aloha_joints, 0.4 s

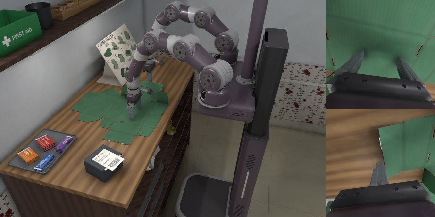R joints 11 52 23 75 -2 30 -8, 505 -277 55, 0 -1 -100, 2 100 -1, 0. L joints -22 62 18 71 0 29 22, 491 14 15, 0 0 -100, 1 100 0, 93. Torso joints 807. Base. Camera -23 1165 908, 24 -78 -57, -96 -29 -1
[-0.383, 1.079, 0.316, 1.241, -0.002, 0.506, 0.378, 0.99, 0.186, 0.904, 0.405, 1.309, -0.029, 0.520, -0.141, 0.00, 0.807, 0.000, 0.000, 0.000]

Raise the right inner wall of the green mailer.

[-0.383, 1.097, 0.314, 1.227, -0.004, 0.509, 0.379, 1.00, 0.113, 0.836, 0.403, 1.354, -0.008, 0.552, -0.089, 0.01, 0.806, 0.000, 0.000, 0.000]
